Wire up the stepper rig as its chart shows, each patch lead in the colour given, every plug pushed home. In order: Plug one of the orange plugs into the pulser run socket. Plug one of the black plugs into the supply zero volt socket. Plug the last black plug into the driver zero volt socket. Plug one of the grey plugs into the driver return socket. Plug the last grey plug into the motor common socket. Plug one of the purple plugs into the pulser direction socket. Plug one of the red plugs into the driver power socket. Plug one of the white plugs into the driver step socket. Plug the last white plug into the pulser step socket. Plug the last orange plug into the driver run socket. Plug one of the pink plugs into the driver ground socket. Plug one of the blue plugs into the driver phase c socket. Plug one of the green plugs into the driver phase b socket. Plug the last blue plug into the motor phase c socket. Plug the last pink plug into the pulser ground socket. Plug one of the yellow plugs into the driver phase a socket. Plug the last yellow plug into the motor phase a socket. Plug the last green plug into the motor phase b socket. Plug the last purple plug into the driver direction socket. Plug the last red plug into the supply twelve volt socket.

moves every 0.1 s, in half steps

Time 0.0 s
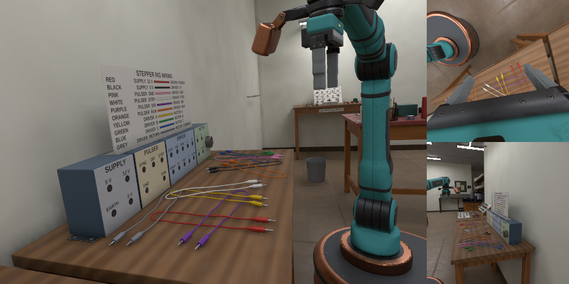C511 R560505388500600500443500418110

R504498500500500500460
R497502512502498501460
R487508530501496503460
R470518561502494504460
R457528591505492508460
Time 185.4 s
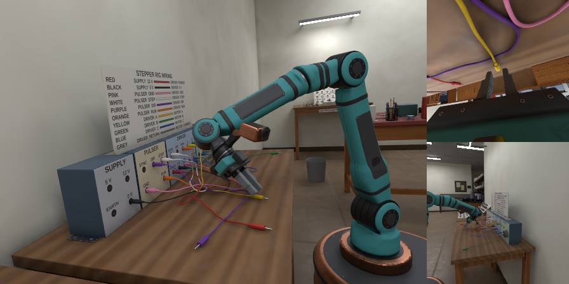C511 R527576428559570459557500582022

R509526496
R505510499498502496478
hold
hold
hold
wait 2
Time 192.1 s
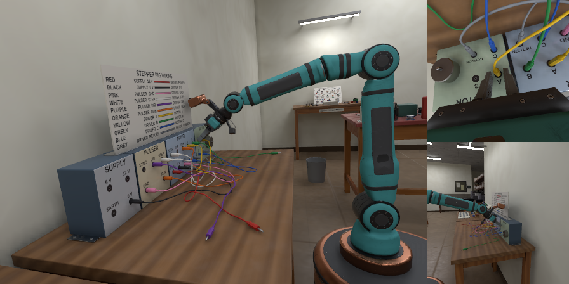C511 R481552542430568522470500405022

hold
R511492497499500502507
R527482493
R556472489500508500500
R582468491499524497500
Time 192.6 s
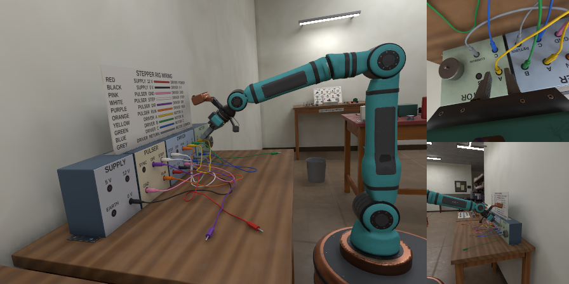C511 R487549540430567524468500405029

R595474501499542495500
R591484515495558492500
R583494524495570492500
R589500530493584491500
R603502531492598490500
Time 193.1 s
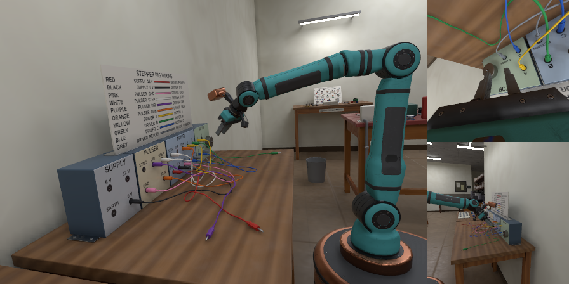C511 R507547545452572550426499432029

R613504533489608491500
R617506530488612493500
R617512523487612495500
R616518516485612494500
R616528513485612498500
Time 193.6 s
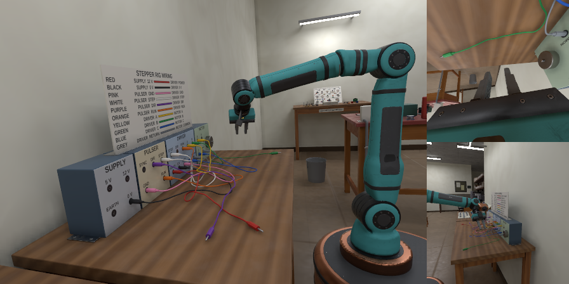C511 R532550550505580560401498510029

R615534515484612500500
R615538515486612503500
R612542511486612503500
R605544507487608506500
R595542508489600507500
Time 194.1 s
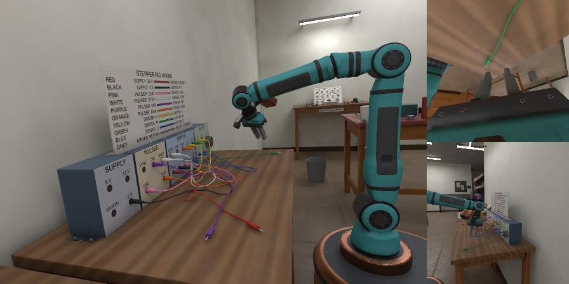C511 R556560553540586530442499581029

R579534505493582508500
R561526504495564504500
R537518501496540502500
R518510501497520501500
hold
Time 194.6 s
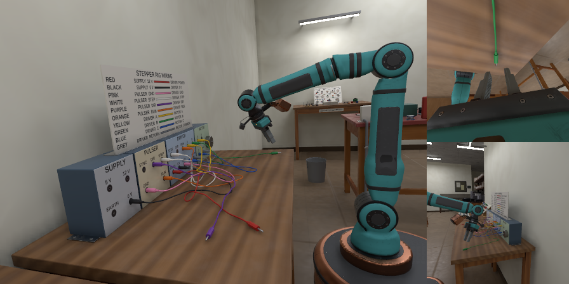C511 R566565554545589511476500597029

hold
hold
R507512500503504488493
R512530500505508475500
R513550501507512460500
R516560500509512454500
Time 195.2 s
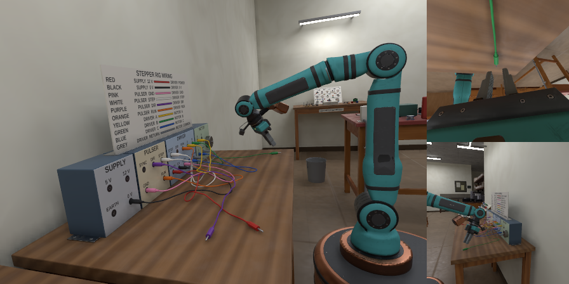C511 R568569554556582511480500598022

R513556501506510462500
R509544501504506474500
R504524500502504489500
R503508499499502497478
hold
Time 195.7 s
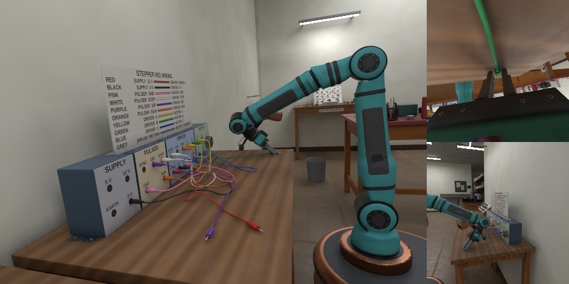C511 R569578555571569511485500599012

hold
hold
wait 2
R503478499499496509500
R502458501498492520500
R499432502496482530500
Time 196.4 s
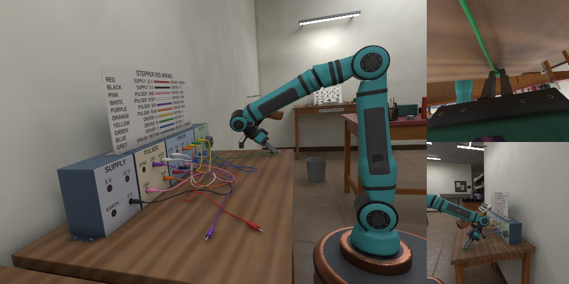C511 R569575555568573511483500599011

R489424503493468531500
R468434502495446520500
R445452502498424508500
R425470502503406499500
R412478503505396496500
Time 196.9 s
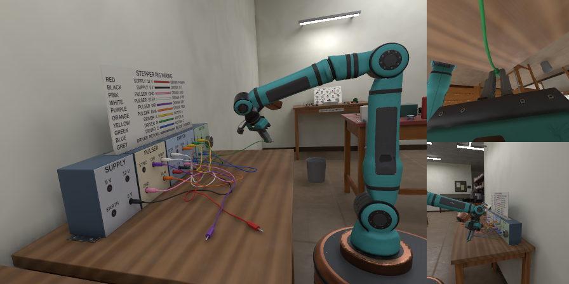C511 R561563555548581533443501582011

R406482505509392496500
R401482506511390497500
R399480505510388499500
R397476501509388501500
R397476497511388502500
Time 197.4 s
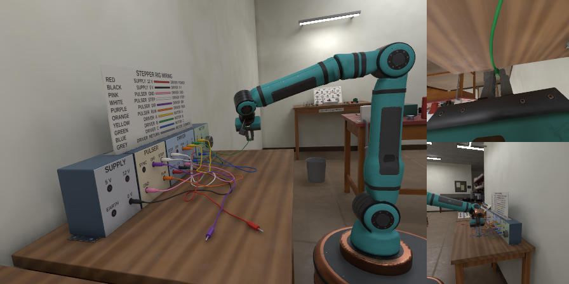C511 R538559556508577563401501512011

R396474491511388504500
R393476488509388508500
R394478486507390509500
R409484485507402509500
R427484486504418509500
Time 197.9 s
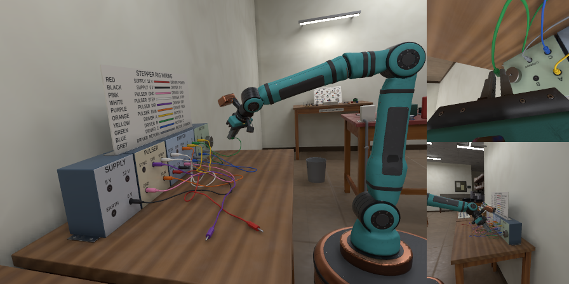C511 R515554554456573552425501434011

R438486486504428509500
R433486491502436508500
R423490492502440508500
R419494498501454505500
R427498510500472504500
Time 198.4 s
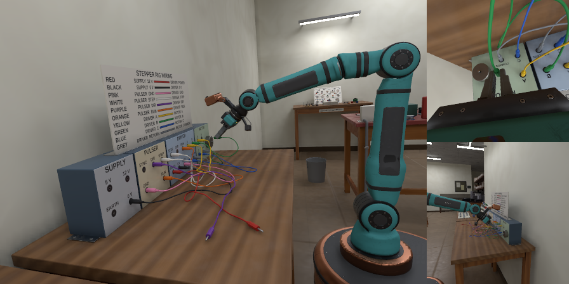C511 R499552551433569526465501406011

R446500512
R469502509499496502500
hold
hold
hold
R498498503498500499500
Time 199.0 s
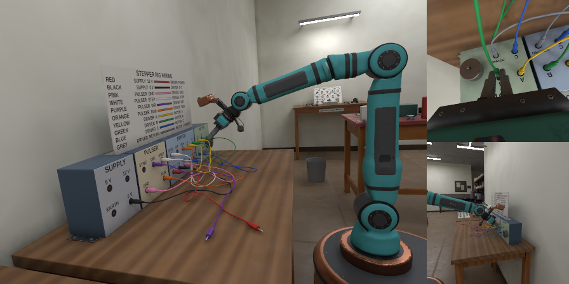C511 R491553553431569522470500405011

R494496506499500497500
R490496506
R488496504
R489498503
R491498504
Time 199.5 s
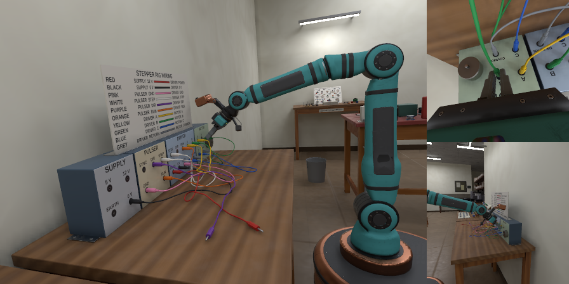C511 R489552554432570522470500405011

R492500505
hold
hold
hold
R492500505
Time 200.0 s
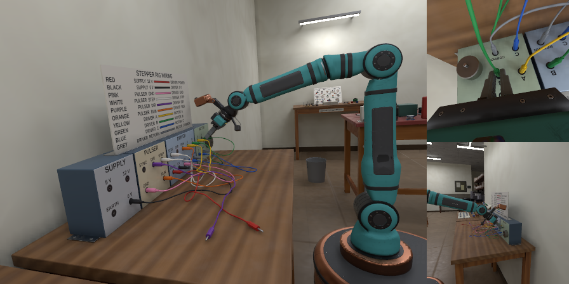C511 R488552554431570522470500405011

R484500507
R478500510
R480500509
R483500509
hold
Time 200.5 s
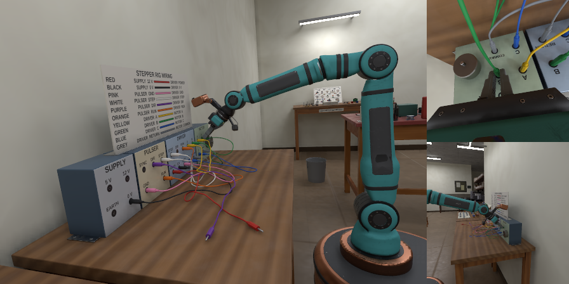C511 R485552555433571521470500405011

R497500505
R502500501
R503500502
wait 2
R503496499500500500500
hold
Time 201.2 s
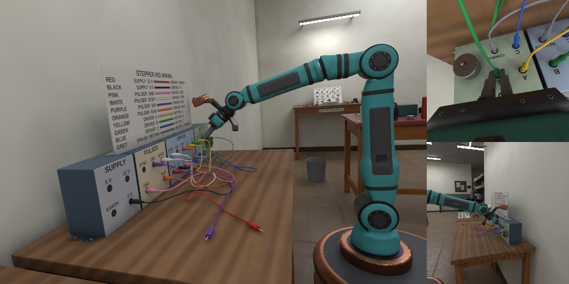C511 R485552555432570521470500404011

hold
hold
R503496499500500500514
R503496499500500500511
hold
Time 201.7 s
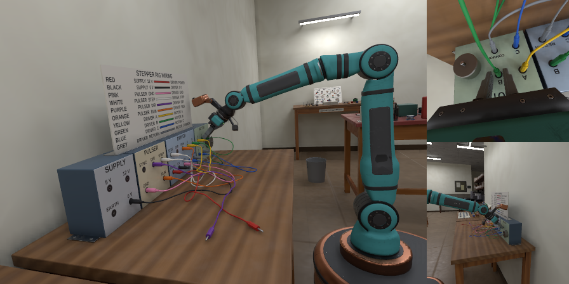C511 R485552555432570521470500404022

hold
R508496498
R524488495
R540478484
R551468465500498500500
R546470434500494500500
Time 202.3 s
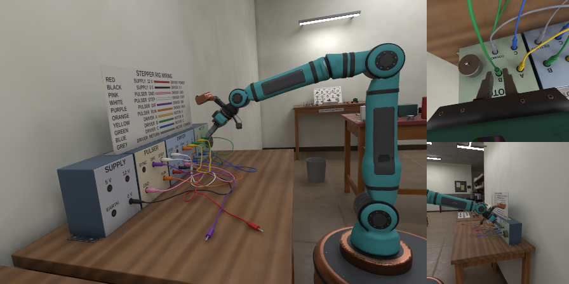C511 R491549552432570521471500404022

R530478399499488497500
R512492367499482497500
R500500348499478495500
R497504342499476495500
R496504339499476495500
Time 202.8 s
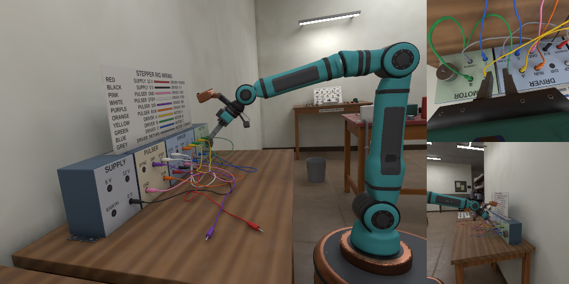C511 R494547525432572512483501401022

R496502339498476496500
R495498336498476496500
R496498335498476496500
R496502335499472495500
R498508336499468495500
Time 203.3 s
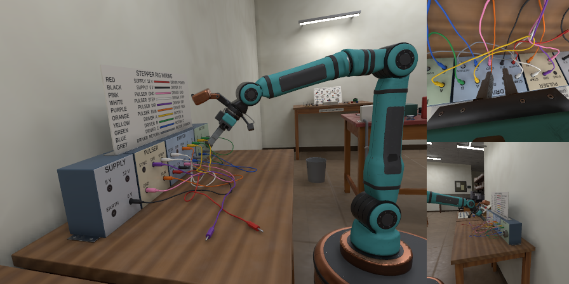C511 R493548489433574500501501400022

R495512336498460492500
R495514336498454492500
R494520335499448490500
R494526335502442489500
R497528337503436488500
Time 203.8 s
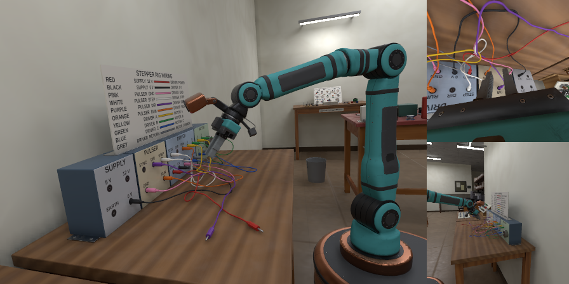C511 R492552452442579479535501406022

R499530341504432489500
R498532343504432489500
R498532343506432490500
R498530343506432490500
R502526345505432491500
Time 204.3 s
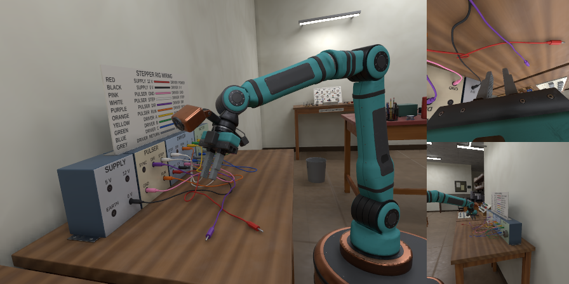C511 R492560417465585460576502436022

R506524354507436492500
R507522371506444494500
R505518398505456496500
R504512428502468497500
R503504460501482498500
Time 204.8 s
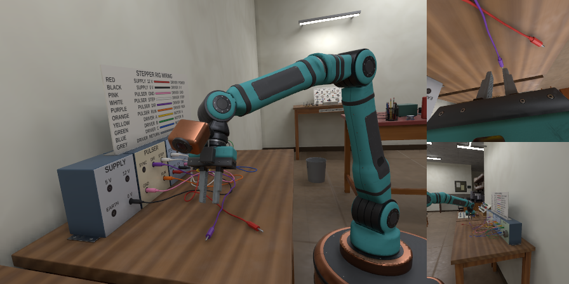C511 R493565391486588455595501470022

R502500480
R503496495
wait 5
R502496501
hold
hold
